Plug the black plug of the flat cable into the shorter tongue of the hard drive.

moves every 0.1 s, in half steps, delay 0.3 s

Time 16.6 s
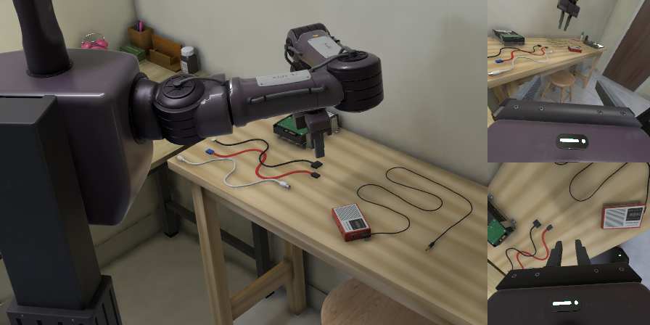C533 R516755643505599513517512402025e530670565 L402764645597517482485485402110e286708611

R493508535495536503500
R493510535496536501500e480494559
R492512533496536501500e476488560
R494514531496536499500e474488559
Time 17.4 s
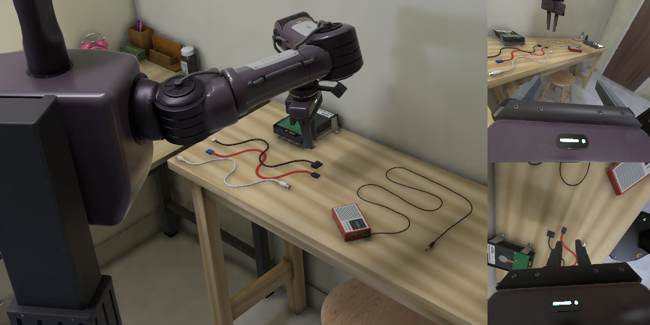C533 R513760659506600502462504408025e523667589 L402764645597517482485485402110e286708611

R497534513496534499500
R500538506498524499500
R501538502499514498500
R500522500
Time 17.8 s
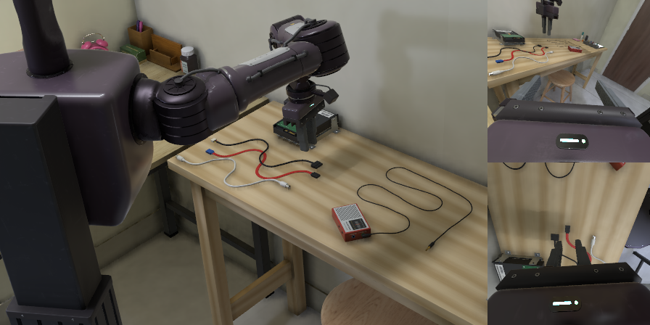C533 R512766665506600496438500422025e517670599 L402764645597517482485485402110e286708611

R499504498
hold
R499498498500500500500
hold
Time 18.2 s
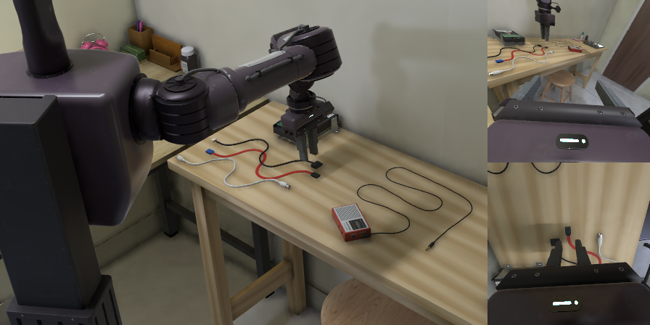C533 R512773666506600494428500430025e515674603 L402764645597517482485485402110e285708611

hold
hold
hold
R501496496
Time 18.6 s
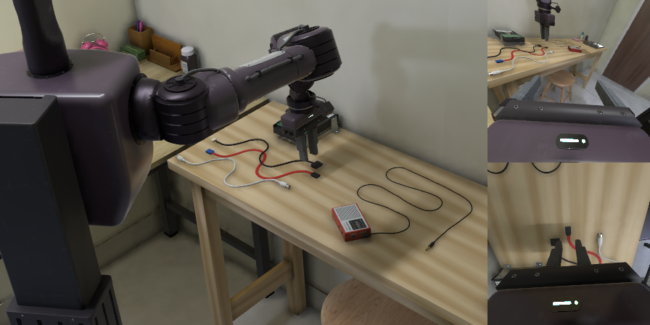C533 R512773666506600494428500430025e515674603 L401764645597517482485485402110e285708611

R500496494
hold
hold
R499500498500500500496
R501512498
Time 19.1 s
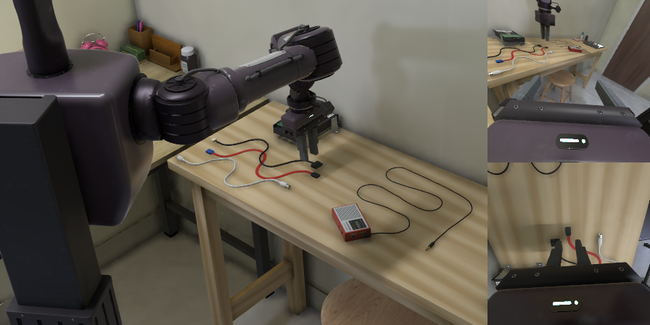C533 R512773666506600494428500430025e515674602 L402764645597517482485485402110e285708611

R503526495
R506536492
R507540494
R505536495
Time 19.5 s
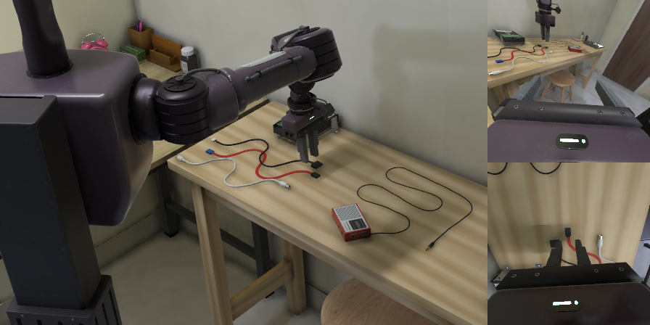C533 R512775665506600493428500430025e515675603 L401764645597517482485485402110e286708611

R501528496
R499518496
R499512498
R499504498
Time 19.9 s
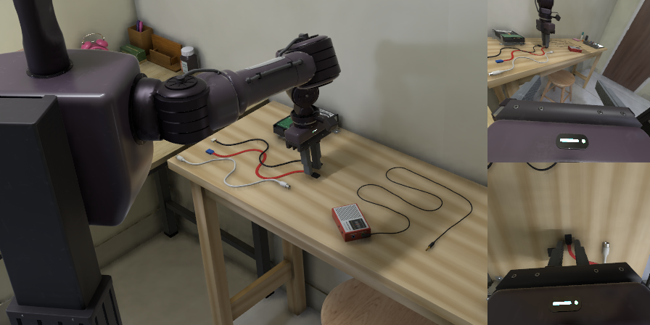C533 R514783664506600493428500430021e514679603 L402764645597517482485485402110e286708611

hold
hold
R499500498500500500479
hold
